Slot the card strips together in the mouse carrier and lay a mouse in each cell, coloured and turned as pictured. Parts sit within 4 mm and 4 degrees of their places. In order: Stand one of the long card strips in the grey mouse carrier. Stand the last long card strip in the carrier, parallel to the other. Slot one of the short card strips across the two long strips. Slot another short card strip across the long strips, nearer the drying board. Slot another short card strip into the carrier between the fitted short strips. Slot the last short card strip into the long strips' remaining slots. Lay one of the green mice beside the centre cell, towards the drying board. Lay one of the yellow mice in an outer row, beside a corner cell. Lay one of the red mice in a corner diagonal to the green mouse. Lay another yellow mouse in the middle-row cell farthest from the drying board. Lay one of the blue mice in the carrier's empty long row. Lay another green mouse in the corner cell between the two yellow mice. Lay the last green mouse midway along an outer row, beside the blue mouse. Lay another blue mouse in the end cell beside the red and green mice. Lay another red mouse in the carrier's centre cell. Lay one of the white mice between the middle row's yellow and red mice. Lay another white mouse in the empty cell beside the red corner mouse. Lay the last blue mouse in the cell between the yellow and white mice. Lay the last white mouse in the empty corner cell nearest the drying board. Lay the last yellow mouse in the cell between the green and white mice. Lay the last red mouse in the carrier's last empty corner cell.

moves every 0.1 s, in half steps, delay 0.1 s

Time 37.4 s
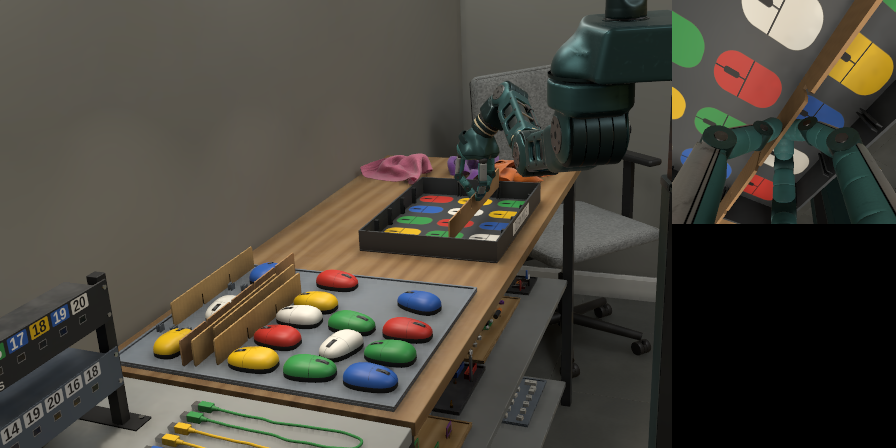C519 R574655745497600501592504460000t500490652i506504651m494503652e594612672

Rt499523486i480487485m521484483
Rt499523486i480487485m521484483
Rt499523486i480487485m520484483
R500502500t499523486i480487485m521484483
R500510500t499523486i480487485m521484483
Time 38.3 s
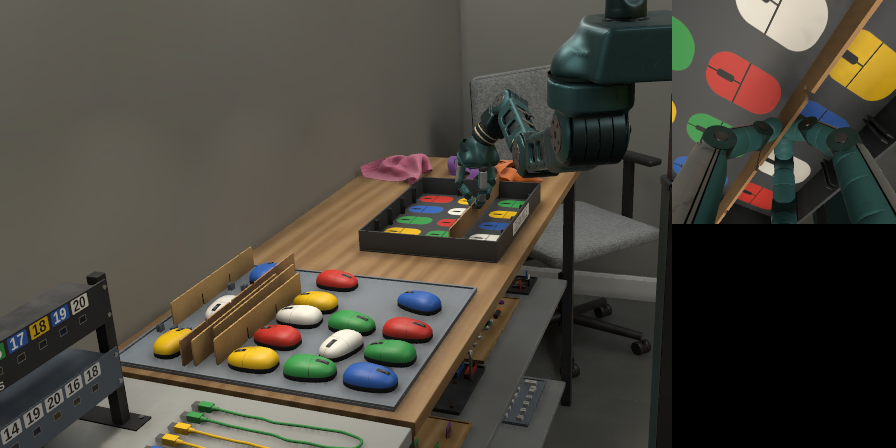C519 R574660745496600500592503460000t500490652i506504651m494503652e594613672

R500514500t499523486i480487485m520484483
R500508500t499523486i480487485m520484483
R500506500t499523486i480487485m520484483
Rt499523486i480487485m520484483
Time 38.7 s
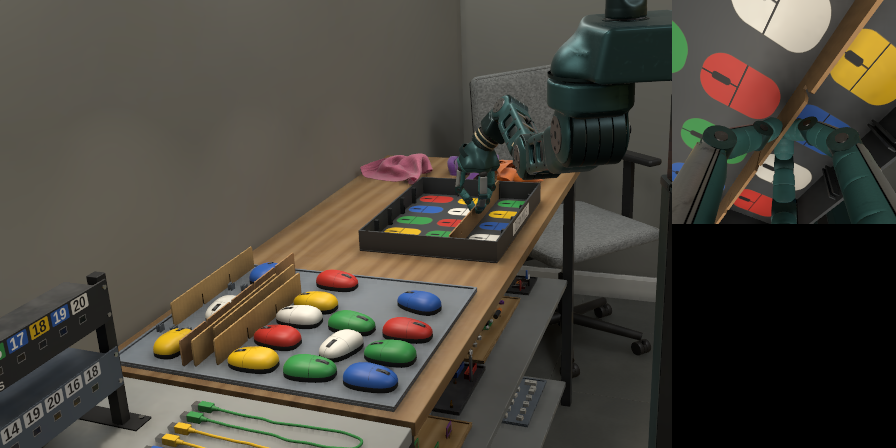C519 R574662745496600500592504460000t500490652i506504651m494503652e594614672

Rt499523486i480487485m520483483
Rt499523486i480487485m520483483
Rt499523485i480487485m520483482
Rt499518490i485490490m516487488
Rt500506497i495497497m506495496
Rt500499500i501500500m499500500
Rt500499500
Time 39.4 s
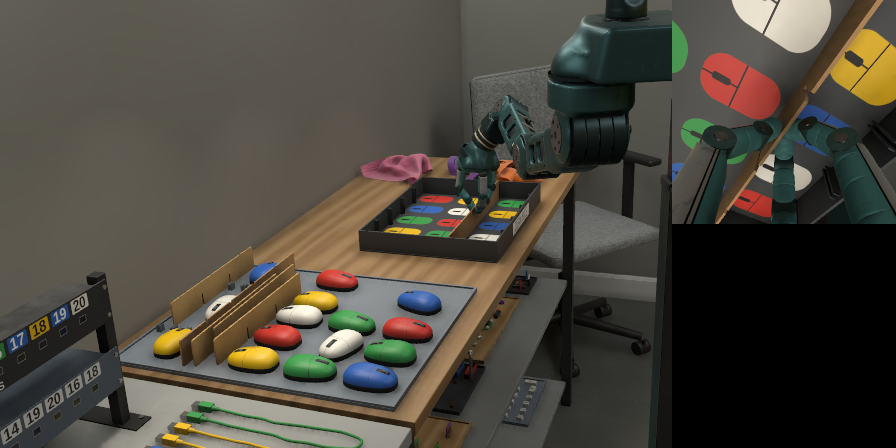C519 R574662745496600501592504460000t500489652i506504651m494503652e594614672

Rt500499500i501501500m499501500
Rt500498500i502501500m498501500
Rt500496499i505503500m494503500
Rt500495500i506504501m493504500
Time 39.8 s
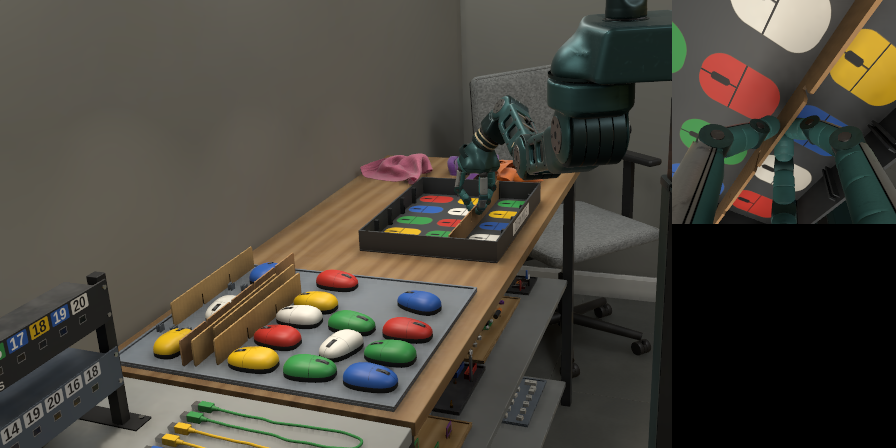C519 R574663745496600500592504460006t500486653i508505651m492505652e594614672

Rt500497500
Rt500500501
R500496500t500501500
R500480500
